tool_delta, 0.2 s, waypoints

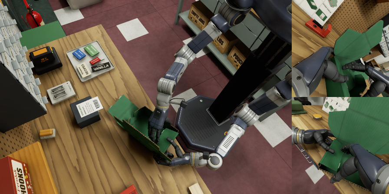R 132 955 321, 30 93 -22, -60 0 -80, 96, tips 15 -13 123, 21 106 124, 4 107 125, -13 107 121, -27 102 104. L 120 945 245, -69 10 72, 71 -11 70, 78, tips 14 0 124, 24 -93 126, 6 -94 125, -10 -40 66, -22 -39 60. Base. Camera 1899, 4 88 47, 100 -5 0

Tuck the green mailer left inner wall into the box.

R496506507500500500497t500500500i500501500r500500500l499502499 L492502503499499499496t478497496i500501500m500500500r500500500l500500500 B500500500
